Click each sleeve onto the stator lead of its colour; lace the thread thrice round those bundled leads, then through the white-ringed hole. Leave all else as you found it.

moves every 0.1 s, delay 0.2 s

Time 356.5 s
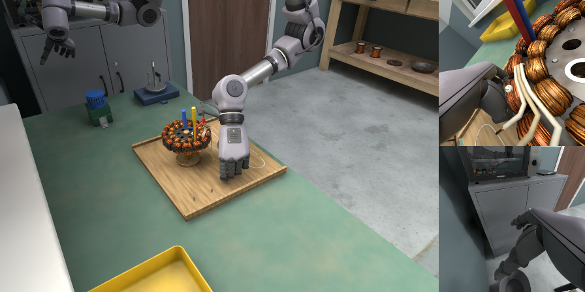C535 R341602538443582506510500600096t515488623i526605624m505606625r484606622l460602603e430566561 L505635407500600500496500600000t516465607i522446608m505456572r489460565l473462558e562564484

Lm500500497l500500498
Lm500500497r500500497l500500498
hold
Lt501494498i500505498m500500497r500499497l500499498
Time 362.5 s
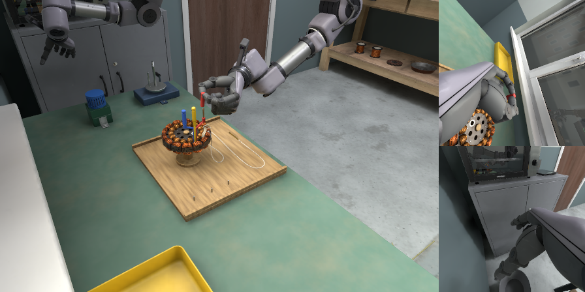C535 R341602538443582506510500600096t515488623i526605624m505606625r484606622l460602603e430566561 L489581414410494456459470586000t516465608i521446609m505456567r488458559l473461554e586547489

L500504499
L500505500
L500506500
L500506500
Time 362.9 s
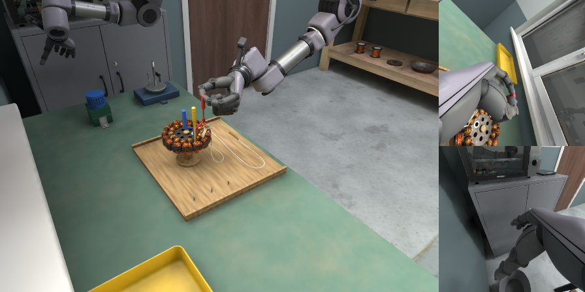C535 R341602538443582506510500600096t515488623i526605624m505606625r484606622l460602603e430566561 L489583414410501456457472586000t516465608i521446609m505456567r488458559l473461554e586547490

L500506500
L500506500
L500506500
L500506500
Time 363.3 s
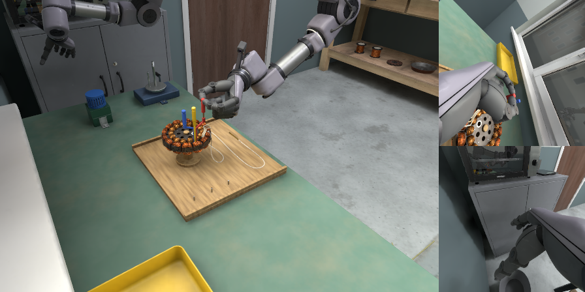C535 R341602538443582506510500600096t515488623i526605624m505606625r484606622l460602603e430566561 L489585414410501456457472586000t516465608i521446609m505456567r488458559l473461554e585548490

L500506500
L500504500
L500502500
L500501500
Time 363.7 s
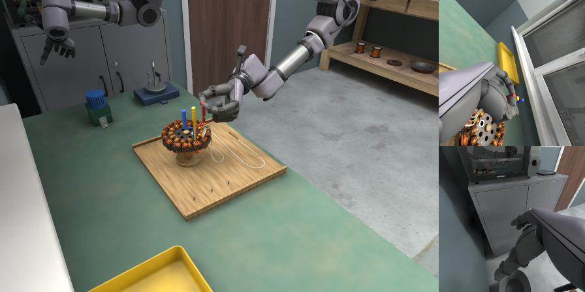C535 R341602538443582506510500600096t515488623i526605624m505606625r484606622l460602603e430566561 L489588414410501456457472586000t516465608i521446609m505456567r488458559l473461554e584549489

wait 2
Lt500498499i500501499
Lt500501500i500501500
Li500499500
hold
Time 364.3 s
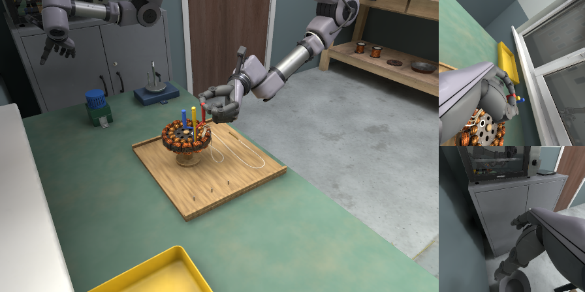C535 R341602538443582506510500600096t515488623i526605624m505606625r484606622l460602603e430566561 L489588414410501456457472586000t516465608i521446609m505456567r488458559l473461554e584549489

Lt500501500i500498500
Lt500502500
Lt500504500i500496500
Lt500503500i500495500m500500502r500501502l500500502
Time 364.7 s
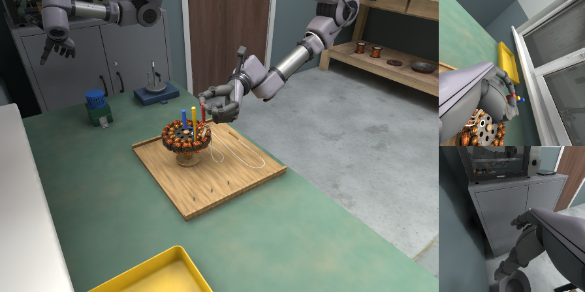C535 R341602538443582506510500600096t515488623i526605624m505606625r484606622l460602603e430566561 L489588414410501456457472586001t515466608i522445610m505456567r488458559l473461554e584549489

Lt500501500m500500505r500501504l500501504
Lt500499500m500500506r500501505l500501504
Lr500501504l500501503
Lm500500503l500500502
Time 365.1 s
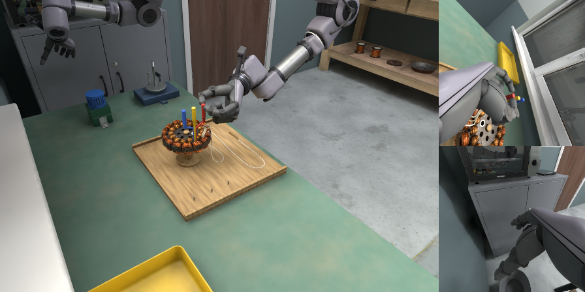C535 R341602538443582506510500600096t515488623i526605624m505606625r484606622l460602603e430566561 L489588414410501456457472586006t515469608i522440610m505456569r489459561l473462556e584549489

L500498500r500500502
L500493500
L500490500t500497500i500504500r500500501
L500489500t500495500i499505500
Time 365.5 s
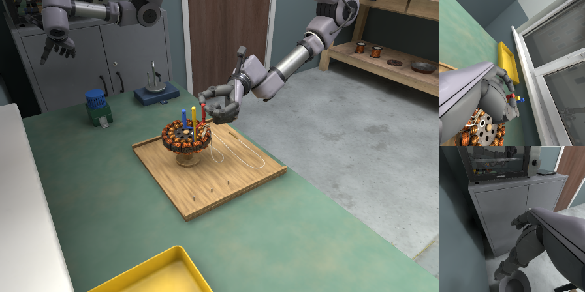C535 R341602538443582506510500600096t515488623i526605624m505606625r484606622l460602603e430566561 L489588414410501456457472586005t515468608i522439610m505456574r489460565l473462559e584549489

L500493497497500498500
L501498491492500496500
L502503490490500496500t501498499i500504498r500500499
L501506493t500501500i500501500r500500499
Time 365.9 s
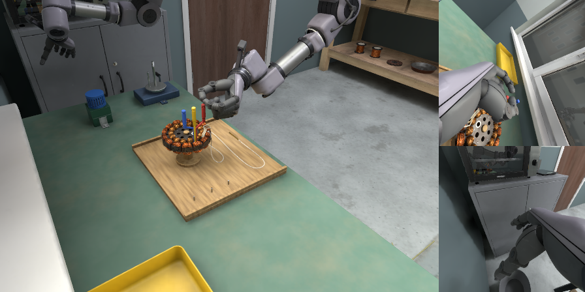C535 R341602538443582506510500600096t515488623i526605624m505606625r484606622l460602603e430566561 L489584414410501456457473586000t515464608i522444610m505456574r489460566l473462559e585548489

L501508498499500499500t500501500i500501500r500500499
L501509500t500495498i499504498m500500498r500500499l500500499
L501509500t498499501i500499500m500500501r500500501l500500501
L501509500m500500501
